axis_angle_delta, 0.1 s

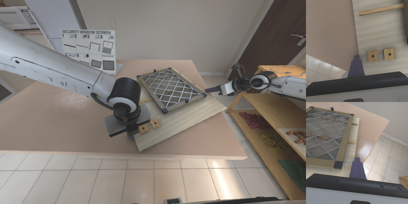R 617 -389 918, 67 23 -70, 35 -94 2, 0. L 362 68 915, 15 12 -98, 38 -92 -5, 0. Base. Head -5 45. Camera 150 -7 1316, 70 -6 -71, -9 -100 0

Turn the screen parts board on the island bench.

right position: 3.3 1.8 -0.1; rotation: 0.16 -0.01 0.99 9.1; gripper: 0.0
left position: -1.2 -4.9 -0.1; rotation: -0.38 -0.09 0.92 8.1; gripper: 0.0
head: 0.2 0.0
